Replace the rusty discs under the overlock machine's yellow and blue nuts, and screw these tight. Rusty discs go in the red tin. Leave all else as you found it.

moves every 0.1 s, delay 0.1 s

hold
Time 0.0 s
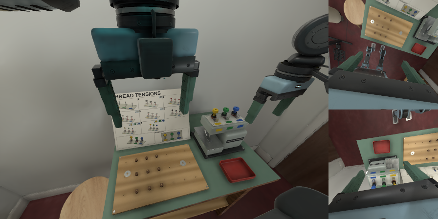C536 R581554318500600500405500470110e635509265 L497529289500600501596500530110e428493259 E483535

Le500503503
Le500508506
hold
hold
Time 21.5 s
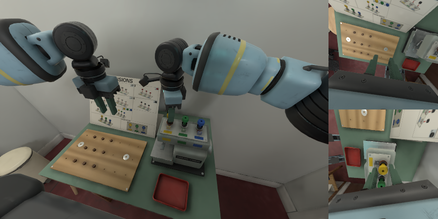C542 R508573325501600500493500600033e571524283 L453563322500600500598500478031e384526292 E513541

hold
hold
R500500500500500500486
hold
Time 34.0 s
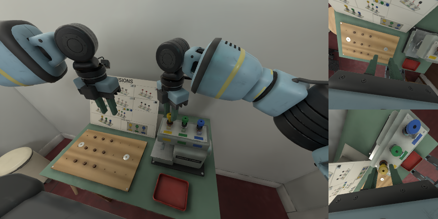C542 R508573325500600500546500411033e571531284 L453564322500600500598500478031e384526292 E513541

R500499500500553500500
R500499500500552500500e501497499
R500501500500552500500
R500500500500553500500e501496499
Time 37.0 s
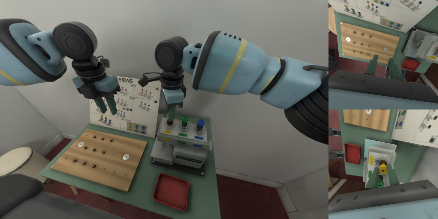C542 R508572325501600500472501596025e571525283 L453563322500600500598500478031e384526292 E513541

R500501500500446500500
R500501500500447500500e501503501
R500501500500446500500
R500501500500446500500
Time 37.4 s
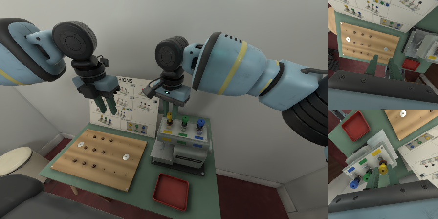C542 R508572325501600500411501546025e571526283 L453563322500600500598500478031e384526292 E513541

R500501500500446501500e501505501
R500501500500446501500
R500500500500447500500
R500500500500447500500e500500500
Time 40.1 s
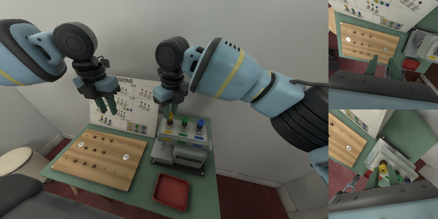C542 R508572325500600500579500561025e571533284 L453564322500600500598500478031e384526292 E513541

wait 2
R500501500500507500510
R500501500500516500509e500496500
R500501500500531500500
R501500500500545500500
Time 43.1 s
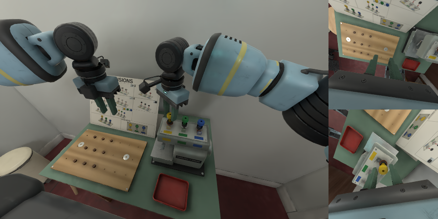C542 R508573325500600500451500587034e572526283 L453564322500600500598500478031e384526292 E513541

R500500500500530500500
R500500500500510500500
R500500500500502500500
hold
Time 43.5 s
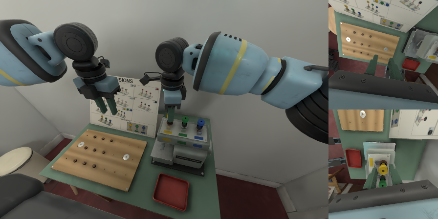C542 R508573325500600500496500600034e572524283 L453564322500600500598500478031e384526292 E513541

hold
R500500500500499500485
hold
hold
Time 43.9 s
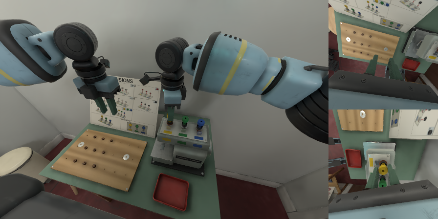C542 R508573325500600500496500600025e572524283 L453564322500600500598500478031e384526292 E513541

hold
R500500500500488500500
R500500500500466500500
R500500500500451500500
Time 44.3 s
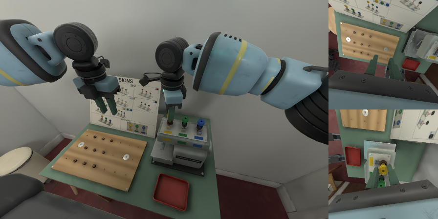C542 R508573325500600500481500598025e572525283 L453564322500600500598500478031e384526292 E513541

R500500500500447500500e500503501
R500500500500447500500
R500500500500446500500
R500499500500446500500e501501500
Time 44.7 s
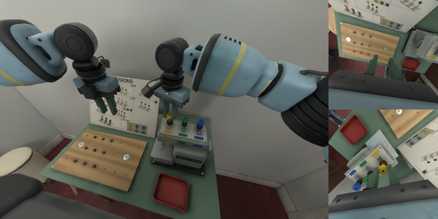C542 R508573325501600500416500555025e572527284 L453564322500600500598500478031e384526292 E513541

R500499500500447500500
R500499500500447500500
R500499500500446500500
R500499500500446501500e501500500
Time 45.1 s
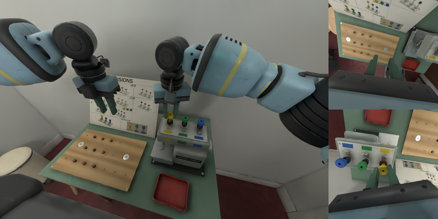C542 R508572325501600500403501476025e572528284 L453563322500600500598500478031e384526292 E513541

R500499500500447501500
R500499500500446500500
R500499500500446500500
R500499500500447500500e500501500
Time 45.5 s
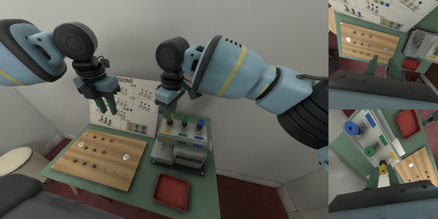C542 R508572325500600500452500413025e572529284 L453564322500600500598500478031e384526292 E513541

R500499500500446500500
R500499500500446500500
R500499500500446500500
R500499500500446500500e500501500
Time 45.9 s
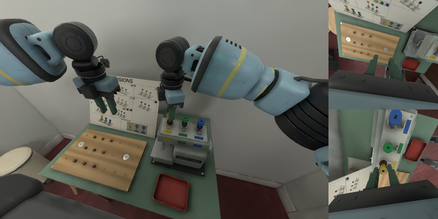C542 R508572325500600500531500405025e571531284 L453564322500600500598500478031e384526292 E513541

R500499500500447500500
R500499500500447500500e499498500
R500499500500446500500
R500498500500446500500
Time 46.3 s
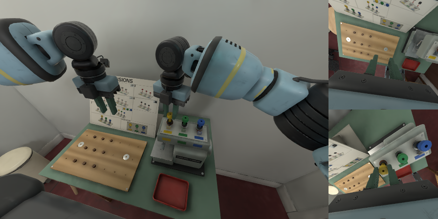C542 R508572325500600500590500457025e571531284 L453564322500600500598500478031e384526292 E513541

R500498500499446500500
R500500499499446500500e500502500
R500501500500446500500
R500499500500459501500
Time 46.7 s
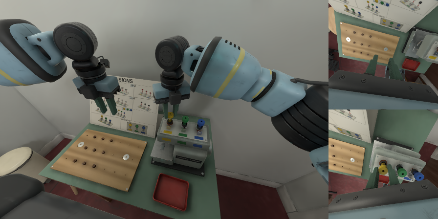C542 R508572325501600500593500537025e571532284 L453563322500600500598500478031e384526292 E513541

R500498500500480501500
R501499500500495500500
hold
hold
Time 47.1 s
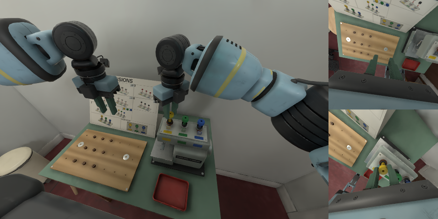C542 R508571325500600499579500562025e571532284 L453563322500600500598500478031e384526292 E513541

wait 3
R501491499
R504484498e503488498 L502500500
R516485492e519481494 L509500500
R529490486e533485492 L519500501
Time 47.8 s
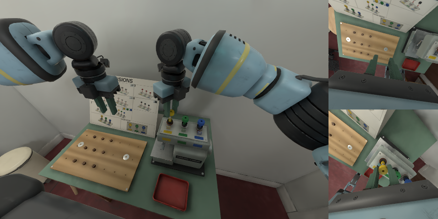C542 R509568324500600500579500561025e571530284 L453563322500600500598500478031e384526292 E513541

R539495482e542495489 L532500502
R543497480e545500486 L542500503
R544499479e545503484 L546500503
R544499478e544503481 L548500502
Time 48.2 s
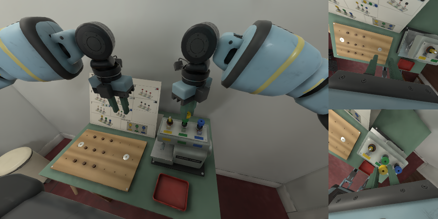C542 R524565317500600500579500561025e589526279 L466564323500600500598500478031e394524299 E513541

R544499478 L549500502
R544499479 L549499503
R542499480 L549500503
R538499481500500499500 L547500503e544495509
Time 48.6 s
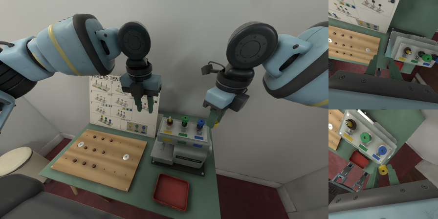C542 R543564308500600500579500561025e607528270 L487563324500600500598500478031e413521307 E513541

R529499485 L542501502e539494505
R520499490 L534502502
R510500495 L519508501
L507513501
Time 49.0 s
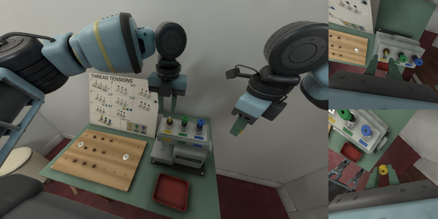C542 R557564301501600500579500561025e618530261 L506563325500600499598500478031e431519310 E513541

L500509501
L499503500
hold
hold
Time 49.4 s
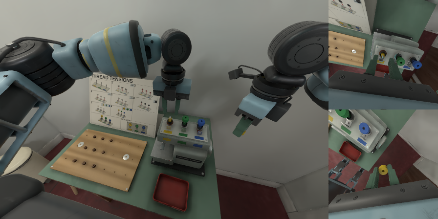C542 R557564300501600499579500561025e619530260 L508567325500600500598500478031e432521311 E513541

hold
hold
L499507499
L499514498
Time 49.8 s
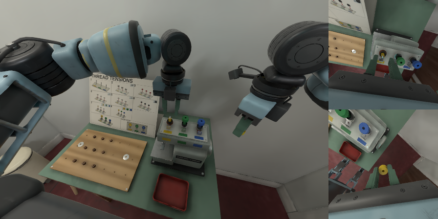C542 R557564301501600500579500561025e619530261 L508567325500600500598500478031e432521311 E513541

L499517498501501500500
L500517499
L500517499
L500515500
